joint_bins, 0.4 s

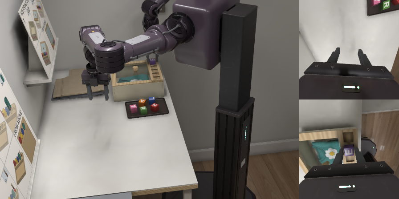R joints 108 35 -128 109 -60 5 28, 441 -167 127, 0 0 -100, -74 -67 0, 36. L joints 133 84 -136 125 -85 2 67, 352 360 198, 0 0 -100, -88 -47 0, 58. Torso joints 786. Base. Camera -719 1446 1096, 51 -69 -52, -82 -57 -5

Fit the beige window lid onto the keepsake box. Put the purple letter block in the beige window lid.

128 127 128 127 128 128 127 0 128 128 128 128 128 128 128 135 128 128 128 128
